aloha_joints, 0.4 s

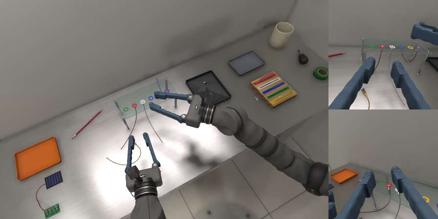R joints 17 -1 -35 103 -161 35 -25, 587 152 184, 68 73 -4, 73 -68 0, 30. L joints -13 53 -22 134 -19 -42 -97, 502 252 132, 96 -20 -17, -21 -98 0, 30. Camera 201 249 783, 49 -16 -86, -39 -92 -6
[-0.232, 0.927, -0.384, 2.334, -0.340, -0.726, -1.694, 0.24, 0.294, -0.009, -0.610, 1.792, -2.812, 0.605, -0.430, 0.24]

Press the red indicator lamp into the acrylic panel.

[-0.231, 0.927, -0.384, 2.335, -0.338, -0.728, -1.695, 0.24, 0.283, 0.004, -0.607, 1.823, -2.814, 0.617, -0.428, 0.24]
